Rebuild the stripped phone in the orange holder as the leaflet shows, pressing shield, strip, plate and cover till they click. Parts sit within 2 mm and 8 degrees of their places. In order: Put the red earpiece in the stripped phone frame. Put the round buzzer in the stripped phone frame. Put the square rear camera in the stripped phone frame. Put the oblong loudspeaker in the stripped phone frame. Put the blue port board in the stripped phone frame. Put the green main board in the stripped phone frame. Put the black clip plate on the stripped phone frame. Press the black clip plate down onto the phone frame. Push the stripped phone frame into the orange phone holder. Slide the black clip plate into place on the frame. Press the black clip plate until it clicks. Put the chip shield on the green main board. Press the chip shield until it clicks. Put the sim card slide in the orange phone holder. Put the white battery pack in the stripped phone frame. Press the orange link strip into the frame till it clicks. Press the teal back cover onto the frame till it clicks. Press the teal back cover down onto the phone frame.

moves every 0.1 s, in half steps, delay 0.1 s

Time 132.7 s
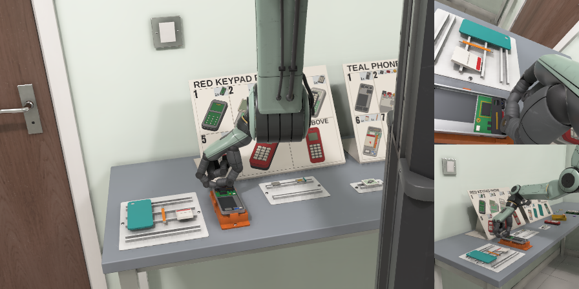C522 R495633502498599487402501518000t523563622i523577630m508554576r487552568e522559425

R505504487
R506492486499500501500t501500499i503483492m500499503r500498502
R509480486499504501500t499484504i501494497m500498508r500497508
R515484489500512500500t499473506i500503500m500499508r500498507
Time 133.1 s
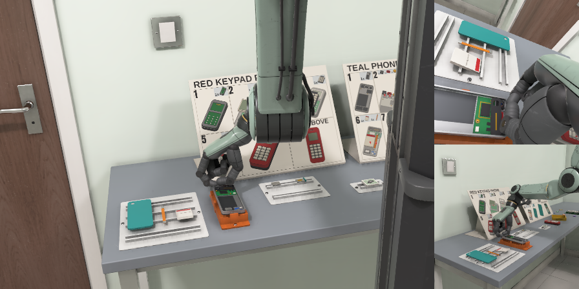C522 R495631502497599486402500520000t523559623i524576630m508553579r487550570e522559424

R521494494500522500500t499473506i500505500m500500507r500498508
R526498498500528503500t500477505i500503500m500500507r500499506
R525496504501534501500t500489502
R524498505500536500500t500498500
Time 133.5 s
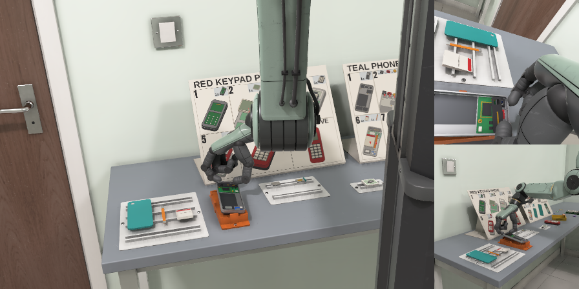C522 R500630502494599487407500537017t523531629i523582631m508552588r487548579e523561420

R522498506500536500500i500499499
R521500508501536501500t500507498i501494498m500500498r500500498
R520500506501538501500t500510496i501490496m500500496r500500496
R520500506500538500500t501510497
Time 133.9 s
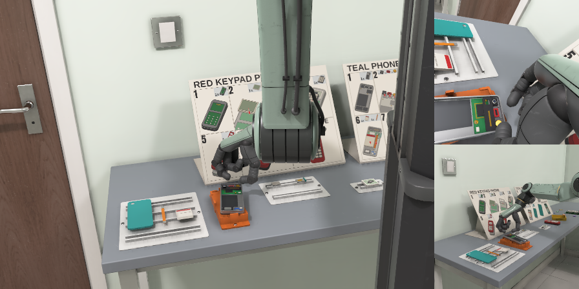C522 R504630503490599489421499561012t522533628i524578629m508552588r487548579e523563412

R520500506500536500500t500496501i499503501m500500502r500500502
R518500505501536501500t500494503i499508503m500500503
R518500505501536501500i499507503
R517500506501536499500m500500501
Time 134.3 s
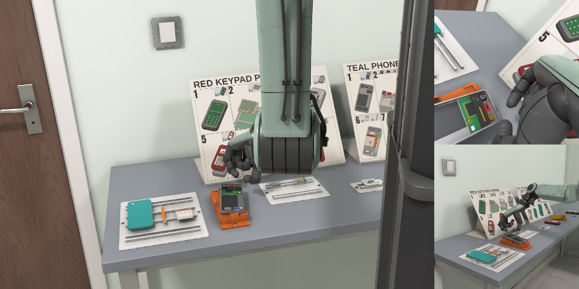C522 R508630505486599492441499581012t523534628i523579630m508552589r487548579e522564405

R517500506501538499500
R517500503501538501500
R517500503501536501500
R515500505501536499500
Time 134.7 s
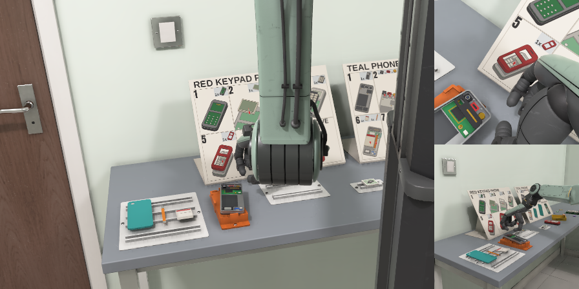C522 R513630506484599497470498595014t523533629i523580630m508552589r487548580e521565397

R515500505501536499500
R515500505500536500500
R515502505500538500500
R515500505503538500500
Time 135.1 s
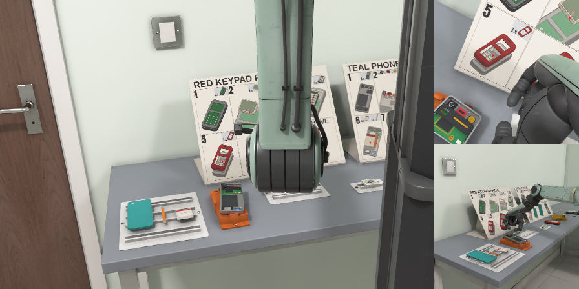C522 R516630508483599501494498600014t523533629i523580630m508552589r487548580e520566393

R515500505503536500500
R515500505500536500500
R515500505500536500500
R515500505501536499500
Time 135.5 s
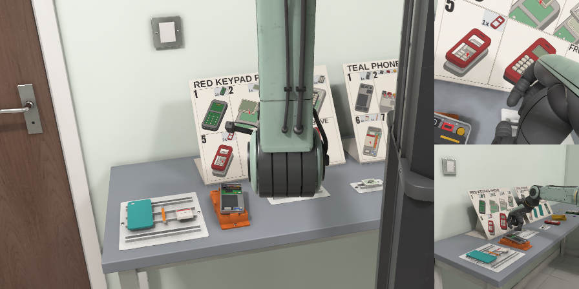C522 R520630509484598507525497597014t523533629i523580630m508552589r487548580e519566389

R515500505501538499500
R515500505501538499500
R515500505500536500500
R514500506500536500500
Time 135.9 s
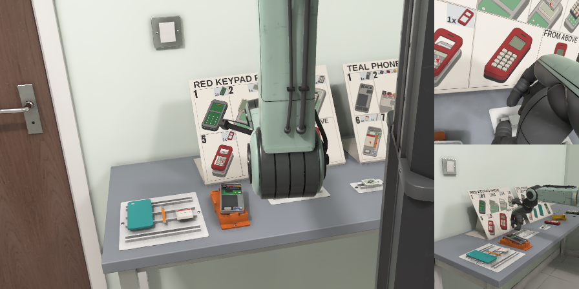C522 R523630510487598512549496587014t523533629i523580630m508552589r487548580e519566389

R515500508501538499500
R517500506501538499500
R517500506500536500500
R517500506500536500500
